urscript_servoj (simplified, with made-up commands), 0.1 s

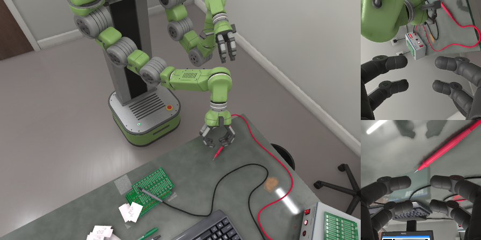R joints -22 53 19 47 15 -119 -7, 748 -47 65, 47 -27 -84, 49 87 -1, 22, tips 18 -19 131, 18 19 131, -18 19 130, -18 -19 130. L joints 7 21 33 125 150 148 103, 551 143 250, 84 -35 -41, -25 41 -88, 32, tips 18 24 131, 18 -24 131, -18 -24 131, -18 24 131. Torso joints 452. Camera 991 -416 865, -44 33 -84, 58 82 3
right: servoj([-0.3794, 0.9239, 0.3356, 0.8259, 0.2626, -2.0797, -0.1197])
right: rq_move(210)
right: set_thumb([0.018, -0.019, 0.131])
right: set_index([0.018, 0.019, 0.131])
right: set_middle([-0.018, 0.019, 0.130])
right: set_ring([-0.018, -0.019, 0.130])
left: servoj([0.1306, 0.3605, 0.5740, 2.1850, 2.6100, 2.5879, 1.7911])
left: rq_move(190)
left: set_thumb([0.018, 0.024, 0.131])
left: set_index([0.018, -0.024, 0.131])
left: set_middle([-0.018, -0.024, 0.131])
left: set_ring([-0.018, 0.024, 0.131])
set_torso([0.452])

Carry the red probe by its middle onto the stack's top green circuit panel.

right: servoj([-0.4539, 1.0554, 0.2428, 0.6793, 0.1428, -2.0242, 0.0523])
left: servoj([0.1305, 0.3610, 0.5739, 2.1850, 2.6112, 2.5880, 1.7914])
left: set_thumb([0.018, 0.025, 0.131])
left: set_index([0.018, -0.024, 0.130])
left: set_middle([-0.018, -0.024, 0.130])
left: set_ring([-0.018, 0.024, 0.130])
